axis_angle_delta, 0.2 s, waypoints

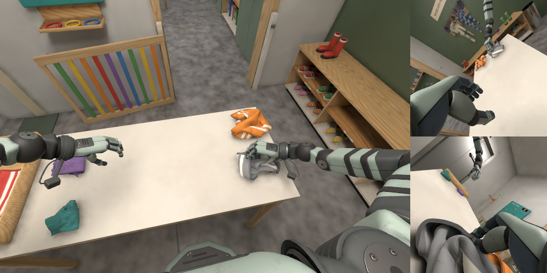R 447 -263 52, 25 48 -84, 40 74 54, 1, tips 13 30 105, 18 43 106, 6 44 107, -10 38 102. L 462 211 185, 7 -16 -98, -35 92 -18, 40, tips 13 -13 105, 18 -66 105, 3 -66 106, -10 -66 102. Base. Head -12 54. Camera 125 -16 691, 57 -12 -81, -21 -98 0

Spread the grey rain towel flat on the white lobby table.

right position: -0.1 0.2 0.7; rotation: -0.94 0.33 0.00 0.5; gripper: 0.0; thumb: 0.3 3.3 -1.7; index: -0.2 -2.0 -1.0; middle: -0.2 -1.3 -0.7; ring: 0.0 0.0 0.0
left position: 0.0 0.0 0.0; rotation: -1.00 -0.01 0.00 0.1; gripper: 4.0; thumb: -0.1 0.0 0.0; index: 0.0 0.0 0.0; middle: -0.1 0.0 0.0
base: 0.0 0.0 0.0
